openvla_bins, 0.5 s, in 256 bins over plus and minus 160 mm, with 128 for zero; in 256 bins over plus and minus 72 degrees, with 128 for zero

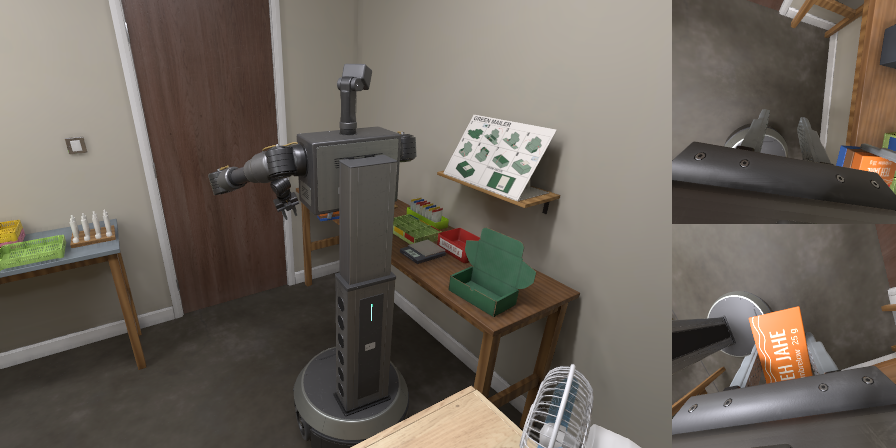R -42 -50 2003, -22 92 32, -32 -38 87, 55. L -228 -45 1999, 13 64 75, 91 -38 17, 40. Base. Camera 928, -1 -91 -41

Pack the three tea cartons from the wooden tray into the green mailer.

128 128 128 128 128 128 122 128 128 128 128 128 128 94 6 138 110
